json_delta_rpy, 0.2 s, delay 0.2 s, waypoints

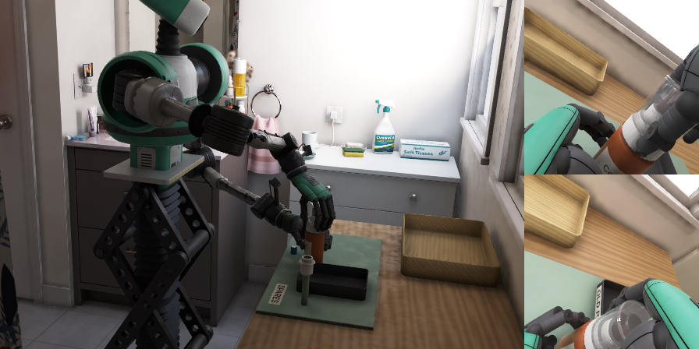R 442 -43 978, -1 0 -100, 94 -34 -1, 41, tips 16 19 124, 21 75 125, 4 74 125, -12 70 122, -28 72 110. L 442 -38 914, 40 -86 -33, -91 -42 0, 45, tips 15 -15 124, 24 -75 125, 6 -75 125, -10 -43 56, -22 -42 51. Base. Camera 657 -1541 1529, -23 94 -27, 97 25 4

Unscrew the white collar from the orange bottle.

{"right": {"position": {"x": -1.2, "y": -1.5, "z": 0.1}, "rotation": {"roll": 0.3, "pitch": 0.3, "yaw": 53.4}, "grip": 0.27, "thumb": {"thumb_x": 2.3, "thumb_y": 33.1, "thumb_z": -10.6}, "index": {"index_x": 0.0, "index_y": -21.0, "index_z": -5.0}, "middle": {"middle_x": 1.1, "middle_y": -11.9, "middle_z": -3.0}, "ring": {"ring_x": 0.0, "ring_y": -2.0, "ring_z": 0.0}, "little": {"little_x": 0.0, "little_y": -1.9, "little_z": 0.0}}, "left": {"position": {"x": -0.3, "y": -0.3, "z": -1.0}, "rotation": {"roll": -0.3, "pitch": 0.3, "yaw": 0.0}, "grip": 0.31, "thumb": {"thumb_x": 2.7, "thumb_y": -43.5, "thumb_z": -15.5}, "index": {"index_x": -3.0, "index_y": 23.0, "index_z": -6.2}, "middle": {"middle_x": -0.8, "middle_y": 21.7, "middle_z": -7.5}, "ring": {"ring_x": -0.4, "ring_y": 0.4, "ring_z": -0.5}, "little": {"little_x": 0.7, "little_y": 0.7, "little_z": 0.8}}, "base": {"forward": 0.6, "left": -0.3, "turn_left": 0.1}}
